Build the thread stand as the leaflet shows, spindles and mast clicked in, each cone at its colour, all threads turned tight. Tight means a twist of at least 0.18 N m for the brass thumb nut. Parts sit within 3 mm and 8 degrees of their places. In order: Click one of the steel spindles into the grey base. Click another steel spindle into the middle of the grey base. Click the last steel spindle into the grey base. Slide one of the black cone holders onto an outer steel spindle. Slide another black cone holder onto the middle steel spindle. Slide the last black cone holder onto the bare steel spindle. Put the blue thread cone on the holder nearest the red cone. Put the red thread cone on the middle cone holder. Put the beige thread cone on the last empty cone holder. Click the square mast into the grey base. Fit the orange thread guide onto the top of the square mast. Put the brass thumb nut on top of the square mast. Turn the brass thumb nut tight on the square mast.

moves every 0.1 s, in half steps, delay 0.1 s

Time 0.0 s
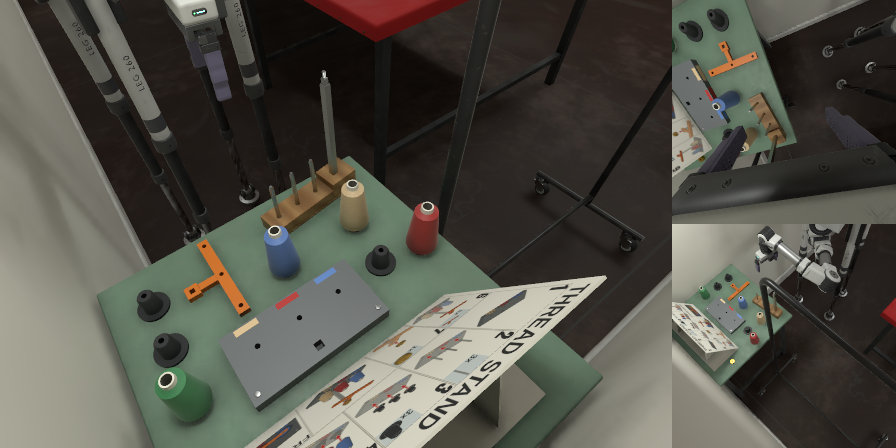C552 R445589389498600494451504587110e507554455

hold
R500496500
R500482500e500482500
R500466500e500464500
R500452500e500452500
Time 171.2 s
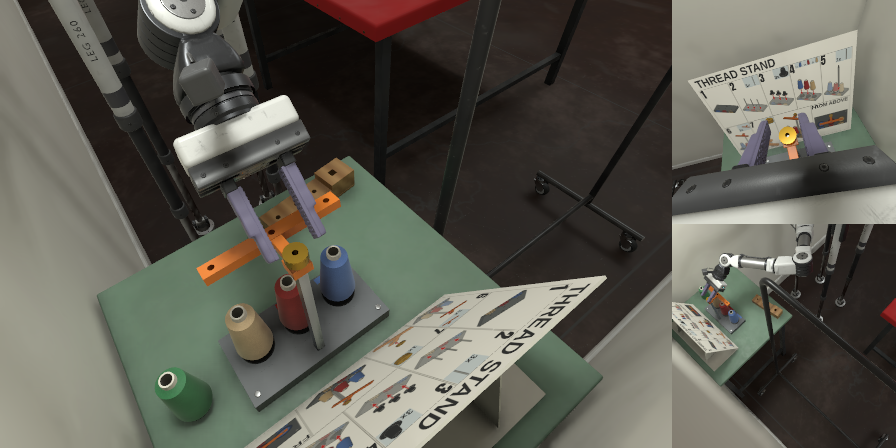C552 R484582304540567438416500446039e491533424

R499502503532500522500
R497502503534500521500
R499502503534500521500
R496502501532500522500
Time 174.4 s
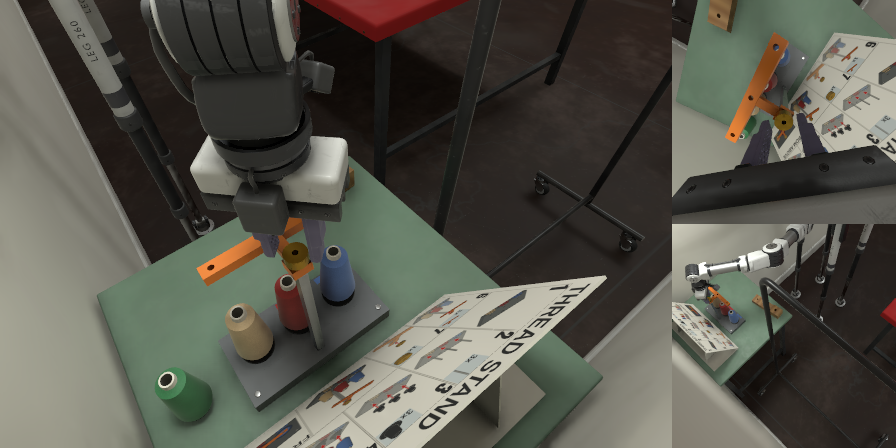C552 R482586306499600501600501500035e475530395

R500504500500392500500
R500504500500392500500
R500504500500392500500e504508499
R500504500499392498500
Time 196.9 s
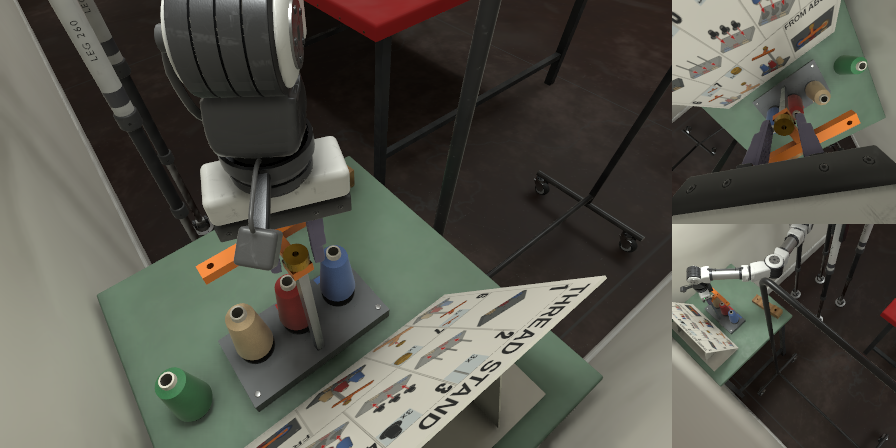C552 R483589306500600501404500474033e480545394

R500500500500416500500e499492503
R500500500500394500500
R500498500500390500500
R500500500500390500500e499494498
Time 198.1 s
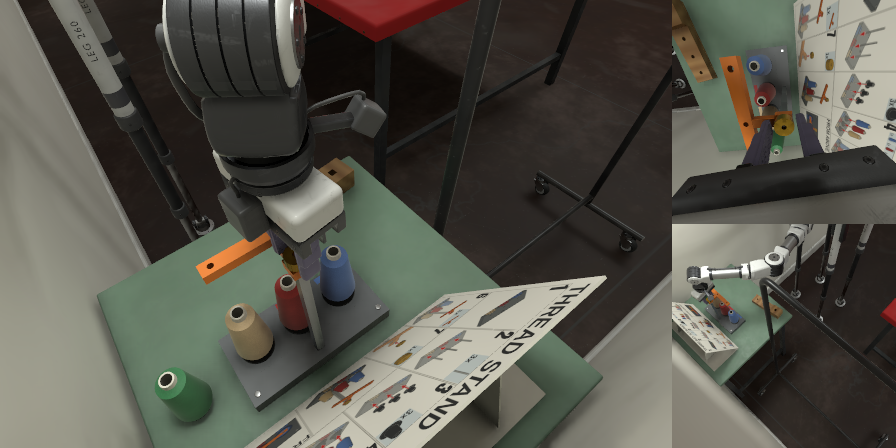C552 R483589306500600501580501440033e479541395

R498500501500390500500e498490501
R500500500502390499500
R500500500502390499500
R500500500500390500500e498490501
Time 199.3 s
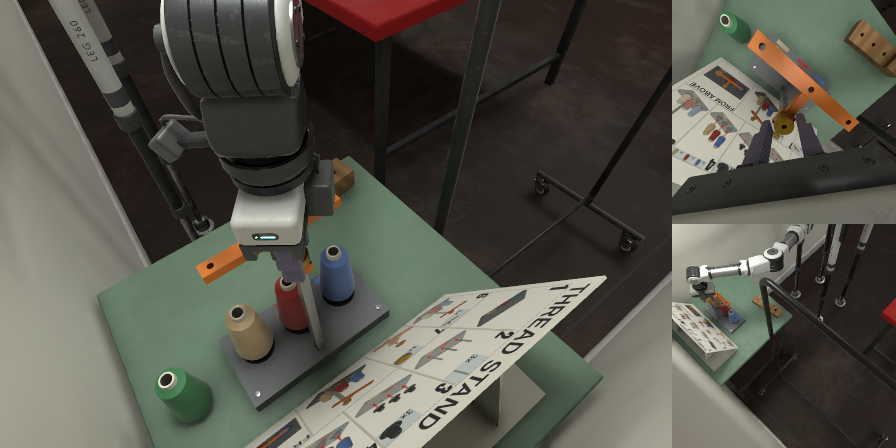C552 R483589306500600502485498599033e477535395

R500500500500390500500
R500498500499390498500
R500500500499398498500e496488499
R501500502500434500500
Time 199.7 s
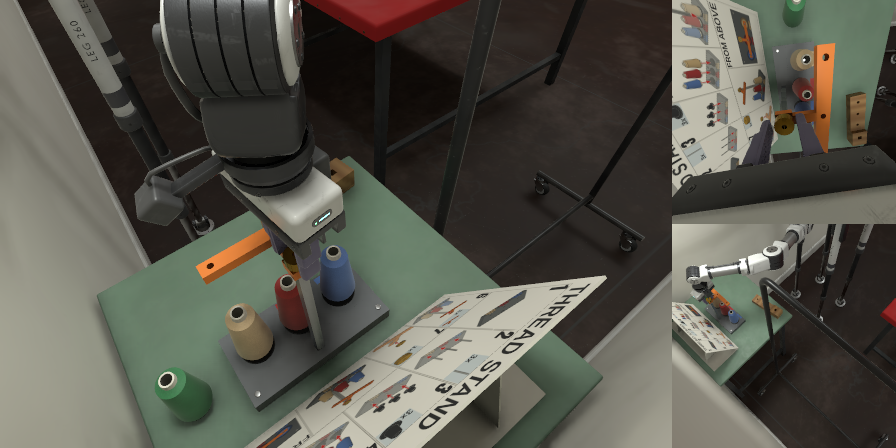C552 R483589306500600502417499555033e476532395

R500500500500472500500
hold
R500500500500500500467
hold
hold
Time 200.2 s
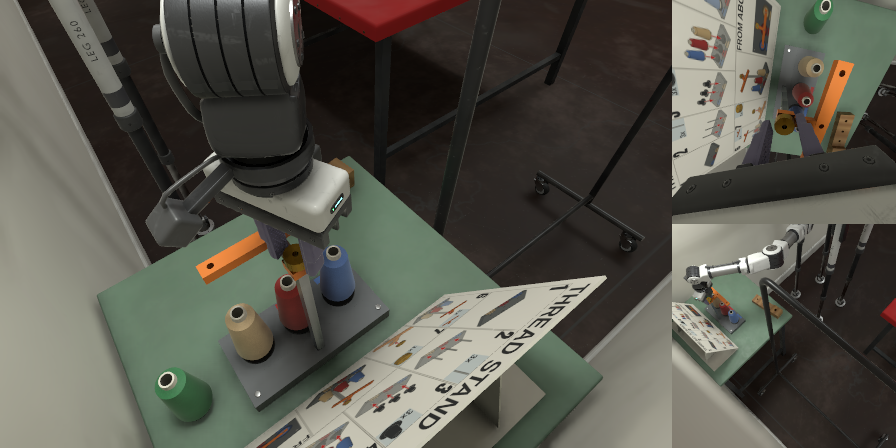C552 R483589306500600502414499551033e476532395

hold
hold
hold
R500500500500508500500
R500500500500544500500
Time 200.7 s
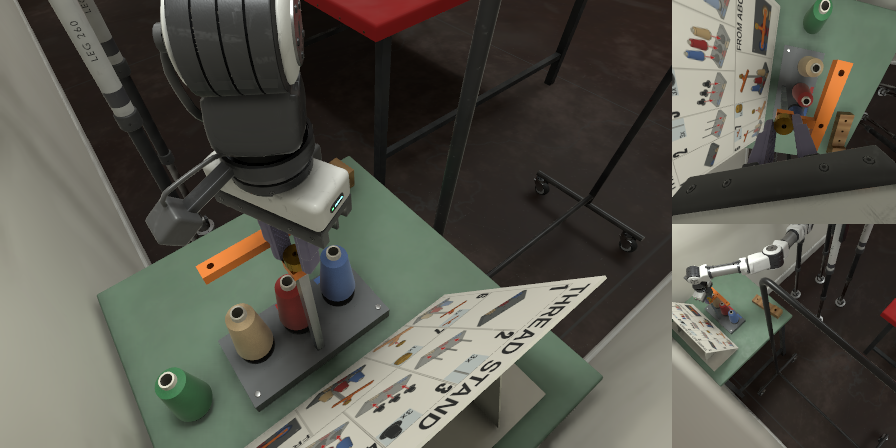C552 R482589306500600502415499552024e476532395

R500500500500584500500e504508501
R500500500500606500500
R500502500500610500500e504510501
R500502500501610502500
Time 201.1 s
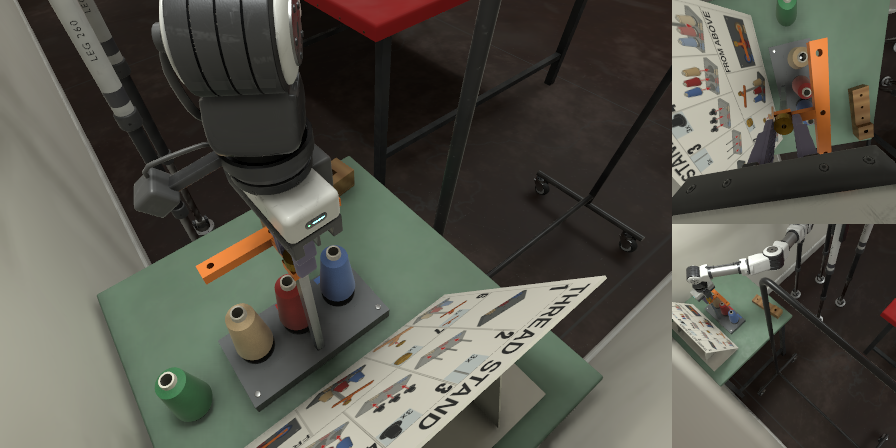C552 R482589306500600501457499590024e477534395

R500502500501610502500
R500502500501610502500e504512499
R500502500500610500500
R500502500500610500500e502508499
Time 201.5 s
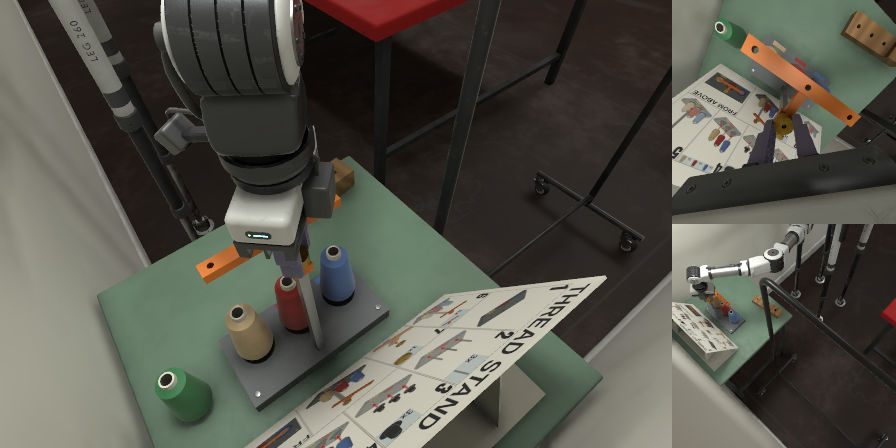C552 R483589306500600501533499594024e478537395

R500502500500610500500
R500502500501612502500e502510499
R500502500501612502500
R500502500500610500500
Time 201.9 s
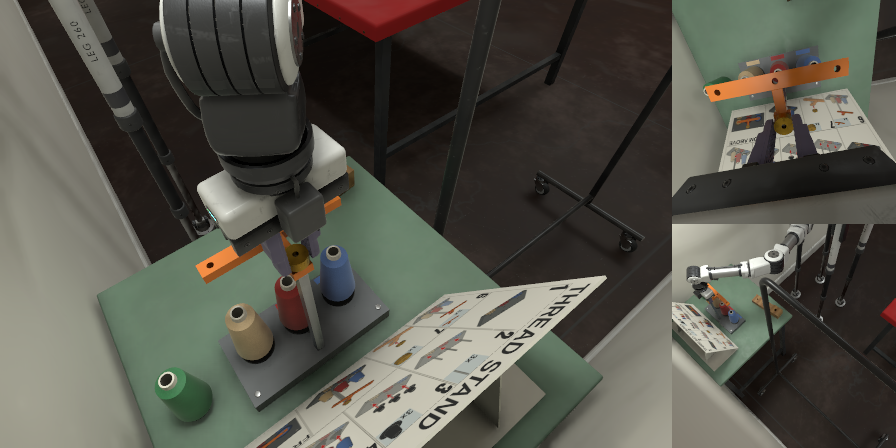C552 R483589306500600501594500534024e479539395

R500502500500610500500e502508499
R500502500500610500500
R500502500500610500500
R500502500500610500500e502506499
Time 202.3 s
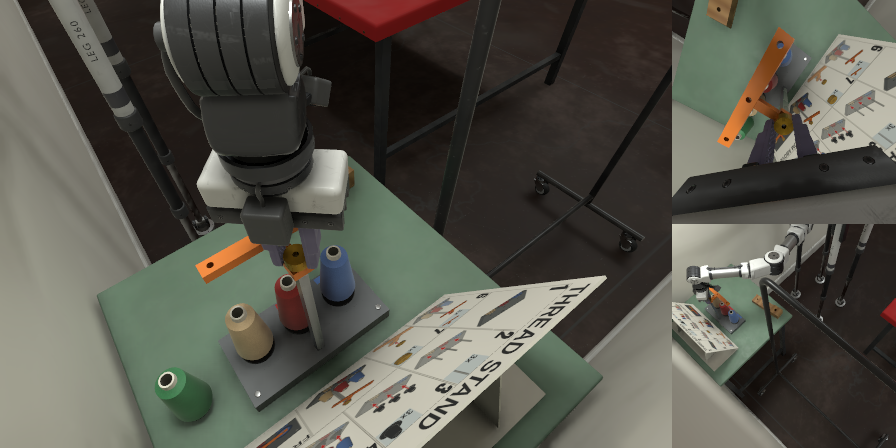C552 R482589306500600501591501458024e479541395

R500502500501610502500
R500502500501610502500
R500502500500612500500e501506497
R500502500500612500500
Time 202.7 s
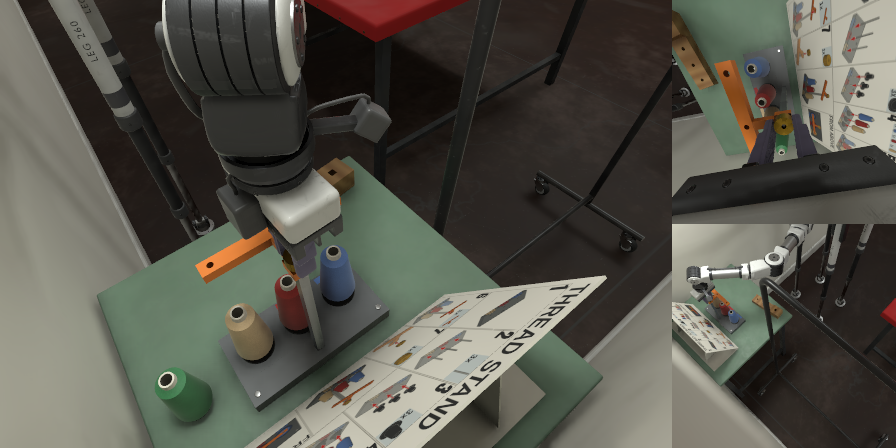C552 R482589306499600501534501406024e479542394

R500502500500610500500
R500502500500610500500e501504497
R500502500500610500500
R500502500500610500500
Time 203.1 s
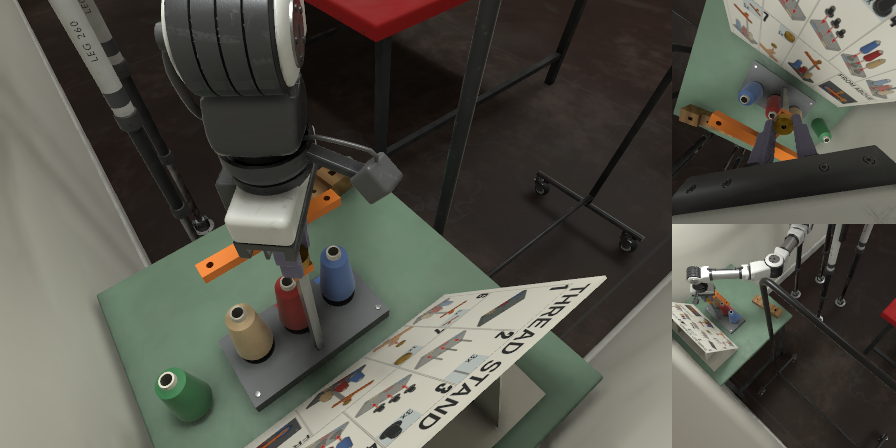C552 R482589306500600501458501409024e480544394

R500502500500610500500e501504496
R500502500500612500500
R500502500500604500500
R500502500501566502500
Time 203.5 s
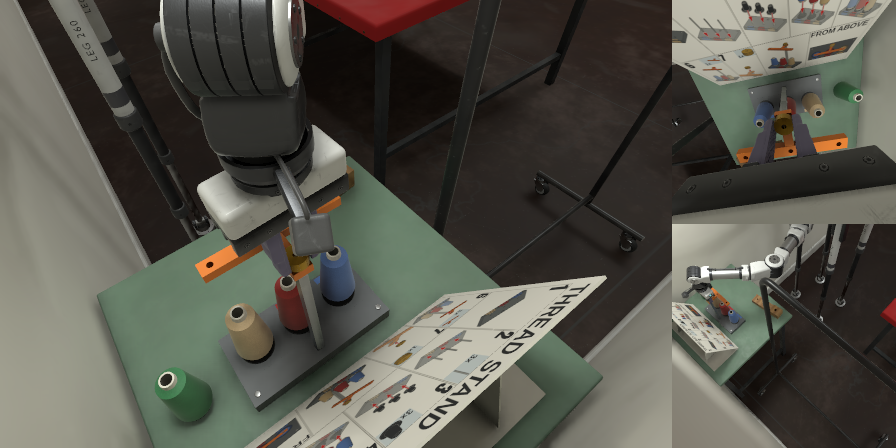C552 R482589306500600501410500456024e480545394

R500502500500526500500
hold
hold
hold
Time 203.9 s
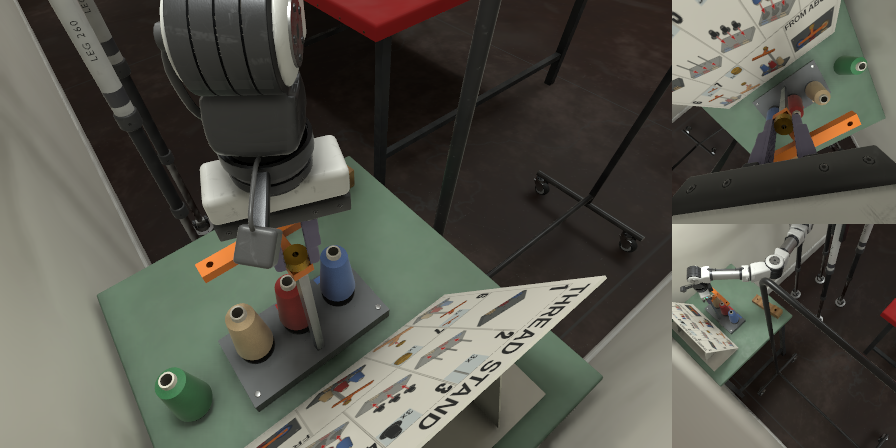C552 R483589306500600501403500475024e480546394

R500502500500500500510
R500502500500500500509
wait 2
R500500500500492500500e499492496
R500498500500456500500e498488501
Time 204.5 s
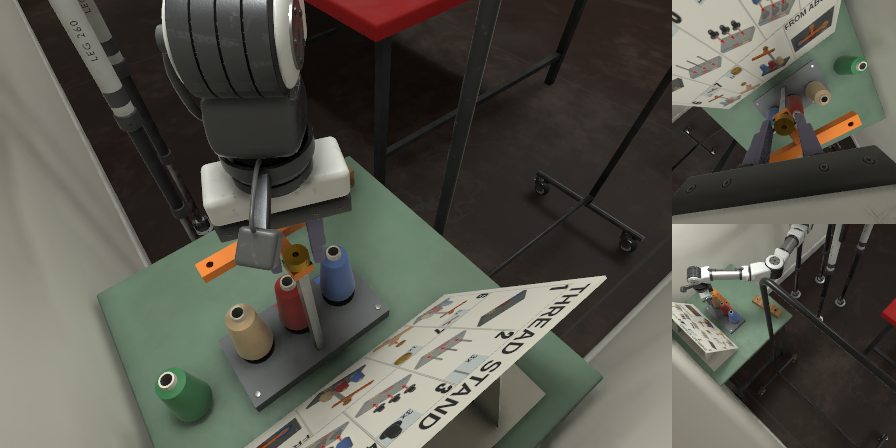C552 R483589306500600501404500474033e480545394

R500498500500416500500
R500500500500396500500
R500500500500390500500e499494496
R500500500500390500500
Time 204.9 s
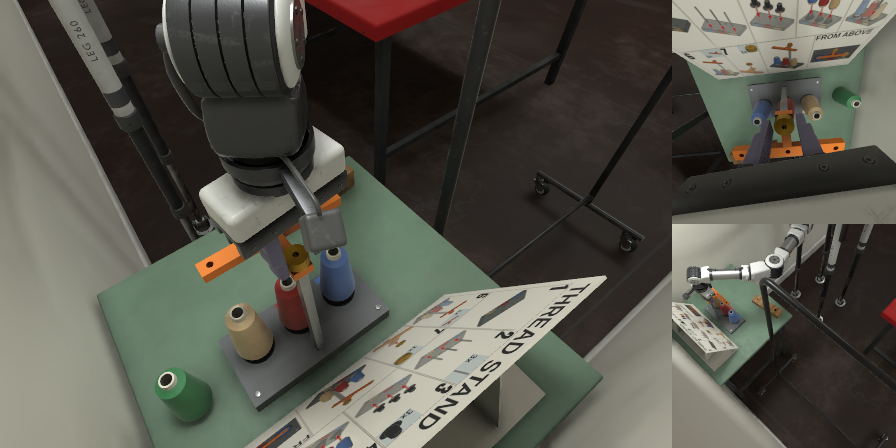C552 R482589306499600501440501420033e480544394

R500498500499390498500e499488503
R500500500500390500500
R500500500500390500500
R500500500500390500500e498490501
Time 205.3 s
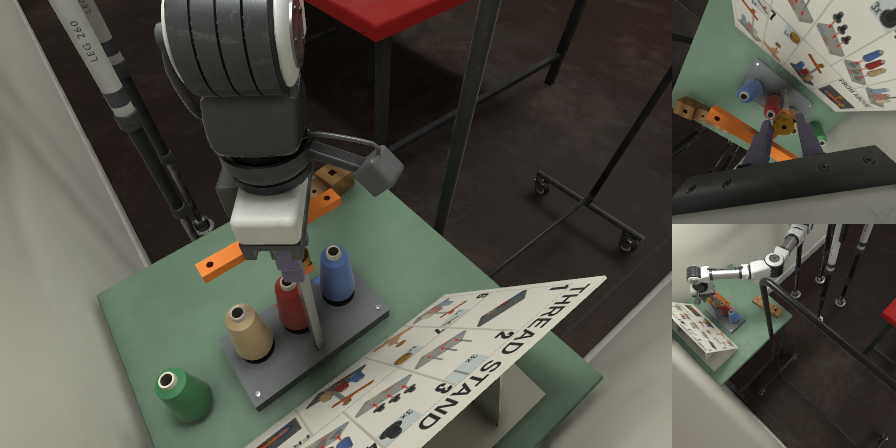C552 R483589306499600501515501401033e480543395

R500500500502390499500
R500500500502390499500
R500500500499390498500e500494500
R500500500499388498500
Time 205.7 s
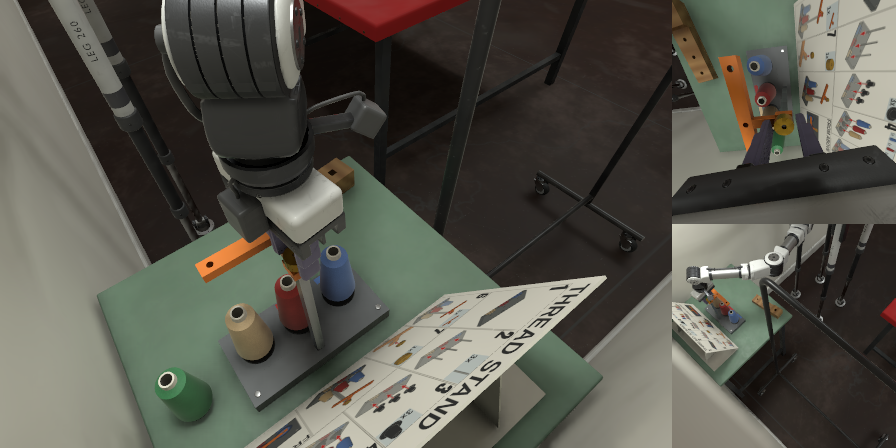C552 R482589306500600502580501440033e479542394

R500498500500388500500e497486505
R500502500500390500500
R500500500500390500500
R500500500500390500500e498490501
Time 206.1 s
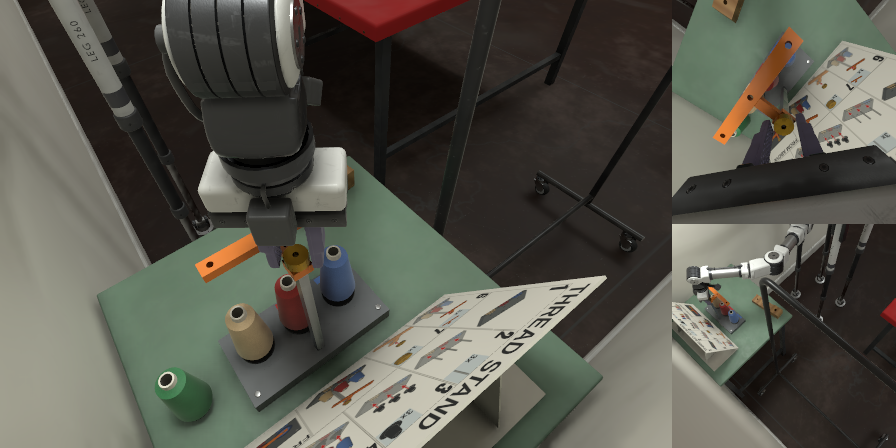C552 R482589306500600501599500515033e479540395

R500500500500390500500
R500498500499390498500e496486501
R500500500499390498500
R500500500500390500500e496488501
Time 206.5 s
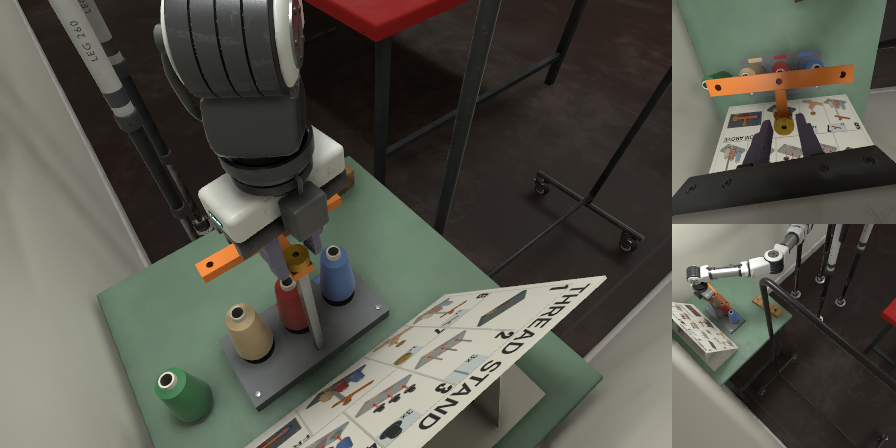C552 R483589306500600501559499580033e478537395

R500500500500390500500
R500500500500390500500e496486499
R500500500500390500500
R502498499500390500500
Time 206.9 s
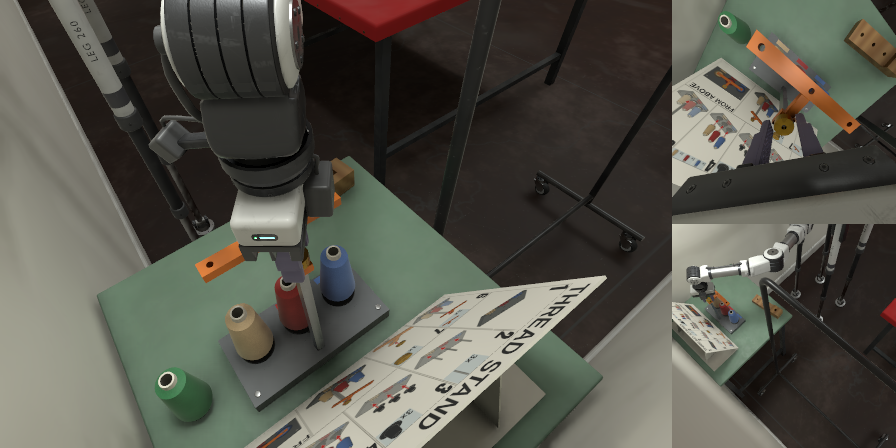C552 R482589306500600502476498597033e477535395

R500500500500390500500e494484502
R500500500499390498500
R500500500499396498500
R500500500500432500500
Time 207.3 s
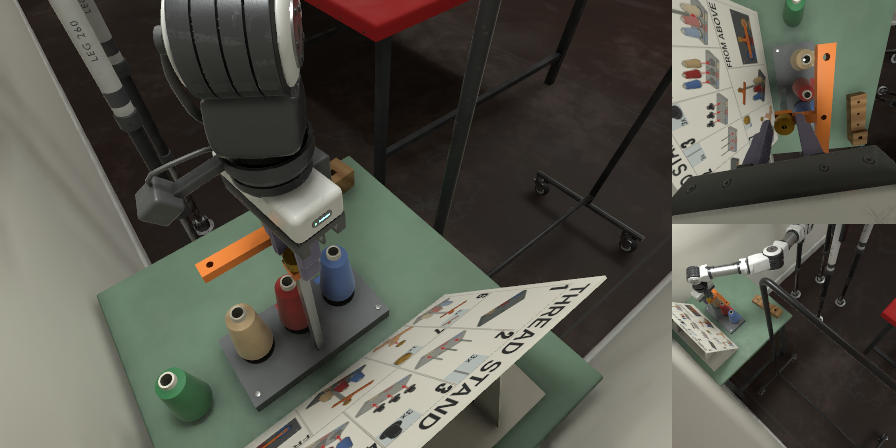C552 R482589306500600502417499555033e476533395

hold
R500500500500496500500
R500500500500500500467
hold
